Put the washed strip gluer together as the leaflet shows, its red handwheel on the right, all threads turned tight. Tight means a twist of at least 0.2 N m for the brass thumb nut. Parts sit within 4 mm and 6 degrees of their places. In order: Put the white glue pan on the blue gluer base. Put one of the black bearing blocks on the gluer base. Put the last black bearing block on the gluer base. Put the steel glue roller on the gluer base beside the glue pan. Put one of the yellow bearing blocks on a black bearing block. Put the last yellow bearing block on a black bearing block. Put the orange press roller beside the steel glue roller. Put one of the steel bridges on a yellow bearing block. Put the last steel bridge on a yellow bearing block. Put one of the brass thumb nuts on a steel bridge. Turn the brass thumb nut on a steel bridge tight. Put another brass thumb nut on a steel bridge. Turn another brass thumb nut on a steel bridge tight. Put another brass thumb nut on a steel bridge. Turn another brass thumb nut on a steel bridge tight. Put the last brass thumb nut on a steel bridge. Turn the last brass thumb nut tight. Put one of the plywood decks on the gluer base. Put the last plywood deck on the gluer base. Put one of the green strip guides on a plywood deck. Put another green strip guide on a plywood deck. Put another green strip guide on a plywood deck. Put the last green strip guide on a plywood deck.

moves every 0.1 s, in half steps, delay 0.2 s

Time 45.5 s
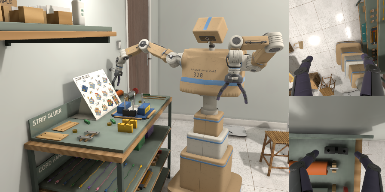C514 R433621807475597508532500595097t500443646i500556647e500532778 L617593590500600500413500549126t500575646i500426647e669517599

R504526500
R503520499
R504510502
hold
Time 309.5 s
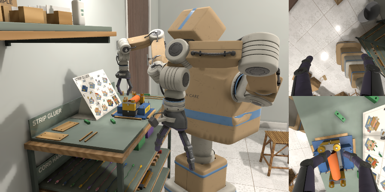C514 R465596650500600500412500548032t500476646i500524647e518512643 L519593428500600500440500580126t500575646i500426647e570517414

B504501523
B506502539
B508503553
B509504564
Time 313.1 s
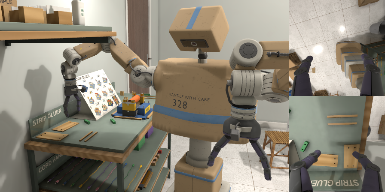C514 R399606581500600500470500404089t500447646i500552647e451514591 L561593409500600500413500549126t500575646i500426647e613517417

R480506491500460500500
R481508489499460502500t500494500i500507500
R480508491499460502500t500496500i500504500
R480506491500462500500t500494500i500506500
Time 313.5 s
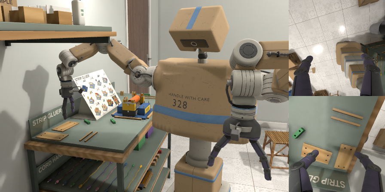C514 R395608579500600500500500400100t500441646i500558647e446515587 L561593409500600500413500549126t500575646i500426647e613517417

R480506491500462500500
R482506492501460503500t500494500i500507500
R480504491499460502500i500504500
R480506491499460502500t500494500i500506500
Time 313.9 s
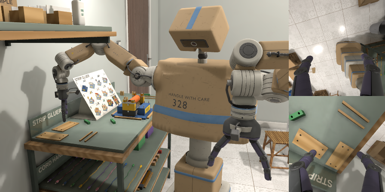C514 R390610577500600500528500404113t500435646i500564647e443516582 L561593409500600500413500549126t500575646i500426647e613517417

R480506491500462500500
R480506491500460500500t500494500i500506500
R482506492499460502500
R482506492499460502500t500494498i500506498
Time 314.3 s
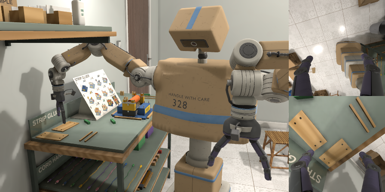C514 R385612575501600500555500416126t500428646i500571647e439518577 L561593409500600500413500549126t500575646i500426647e613517417

R480506491499460502500i500505498
R480506491500460500500t500494497i500506497
R480506491500460500500t500496498
R480506491499460502500t500494496i500506496
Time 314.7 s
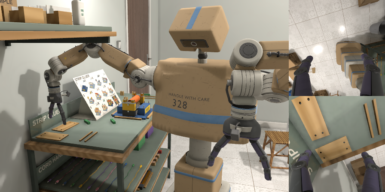C514 R380614573500600500577500436126t500422644i500577645e435520573 L561593409500600500413500549126t500575646i500426647e613517417

R480506491499460502500t500498499i500502499
R480506491499462502500t500494496i500506496
R484506493500464500500
R491506496499476502500
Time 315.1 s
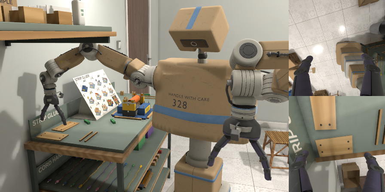C514 R375616571500600500592500460126t500417641i500582642e432523568 L561593409500600500413500549126t500575646i500426647e613517417

R498506499
R502504501i500501499
R504504500
hold
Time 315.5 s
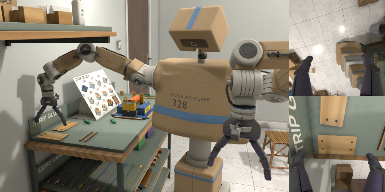C514 R374618570500600500596500471126t500413639i500585640e431525567 L561593409500600500413500549126t500575646i500426647e613517417

hold
hold
R504514502
R504536500t500501501i500499501
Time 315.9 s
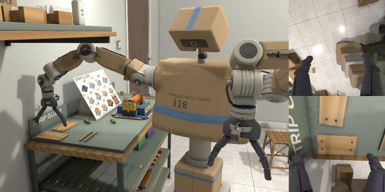C514 R374619570500600500595500470126t500413639i500586639e431525567 L561593409500600500413500549126t500575646i500426647e613517417

R504550500501500498500
R504554500
R504546502t500501501
R504536502t500501500
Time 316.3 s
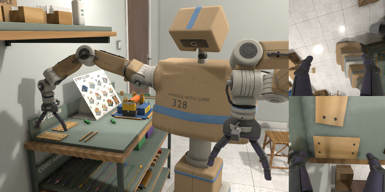C514 R374629570501600500595499470126t500414639i500585640e429532566 L561593409500600500413500549126t500575646i500426647e613517417

R504524502
R504518500
R504508502
hold
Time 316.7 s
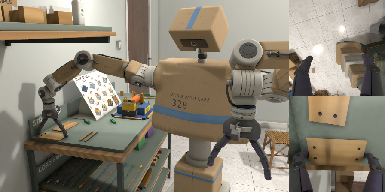C514 R374636570501600500595499470126t500415639i500585640e427536567 L561593409500600500413500549126t500575646i500426647e613517417

hold
Rt500504503i500494504
Rt500509506
Rt500506504i500493504
R504500500500500500500i500491505
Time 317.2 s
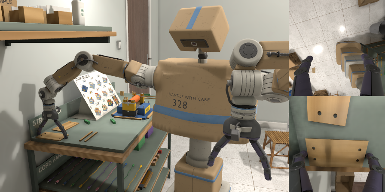C514 R374636570500600500595500470126t500416640i500585641e427537567 L561593409500600500413500549126t500575646i500426647e613517417

Rt500506503
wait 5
Rt500504502i500489505
Rt500509504i500481507
Rt500515506i500473509
Rt500516506i500472509
hold
hold
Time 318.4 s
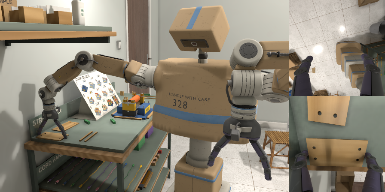C514 R374635570500600500595500470126t500419642i500581643e427536566 L561593409500600500413500549126t500575646i500426647e613517417

Rt500512505i500477508
R504502502t500510504i500480507
R504500502i500481507
R504498502t500509503i500483506
Rt500508503i500484506
R504496502
R504494500i500485506
R504492500
R504486502i500486505
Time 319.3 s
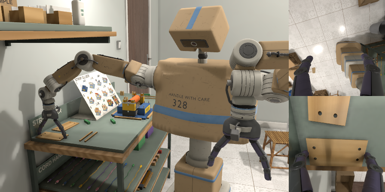C514 R374635570500600500595500470126t500418642i500580643e427536566 L561593409500600500413500549126t500575646i500426647e613517417

R505478502t500507504
R514462504500504500500i500487505
R527448508500512500500i500488505
R553442519500526500500i500489504e533434530
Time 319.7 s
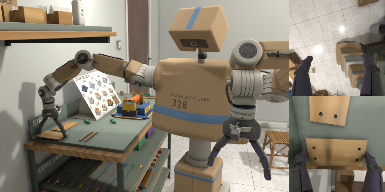C514 R374632570500600500595500470126t500417641i500579644e429533567 L561593409500600500413500549126t500575646i500426647e613517417

R576442530500538500500
R589442536500544500500
R591442537501544498500
R593442538501546498500
